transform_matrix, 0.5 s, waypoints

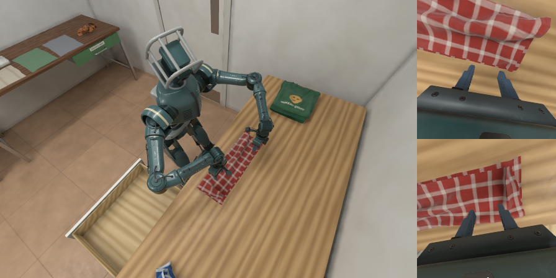R 417 -196 897, 7 -1 -100, -5 -100 0, 51. L 519 92 896, -7 0 -100, 4 100 0, 52. Base. Camera 646 -590 1902, -34 46 -82, 84 55 -4
right matrix: 0.996 -0.046 0.073 0.417 -0.045 -0.999 -0.006 -0.196 0.073 0.003 -0.997 0.897; gripper: 0.051
left matrix: -0.997 0.044 -0.067 0.519 0.044 0.999 -0.001 0.092 0.067 -0.004 -0.998 0.896; gripper: 0.052
base: 0.000 0.000 0.000

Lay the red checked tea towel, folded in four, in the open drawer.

right matrix: 0.989 -0.053 0.138 0.352 -0.052 -0.999 -0.007 -0.131 0.139 -0.001 -0.990 0.925; gripper: 0.054
left matrix: -0.990 0.052 -0.133 0.515 0.052 0.999 0.002 0.020 0.133 -0.005 -0.991 0.924; gripper: 0.055
base: 0.000 0.000 0.001
